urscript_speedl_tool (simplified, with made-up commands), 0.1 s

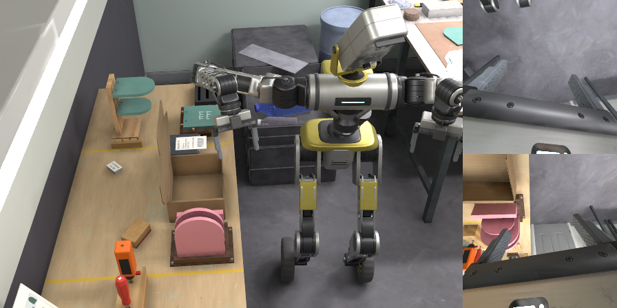R -19 1039 1272, 15 88 -44, 95 0 32, 110. L 555 996 1185, 0 100 0, 92 0 -38, 110. Base. Camera 1277, -3 64 77, 100 4 0

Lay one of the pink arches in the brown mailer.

right: speedl(in_tool([0.000, 0.000, 0.000, 0.00, 0.00, 0.00]), a=5)
right: rq_move(0)
left: speedl(in_tool([0.000, 0.000, 0.000, 0.00, 0.00, 0.00]), a=5)
left: rq_move(0)
set_base([0.086, -0.001, -0.47])
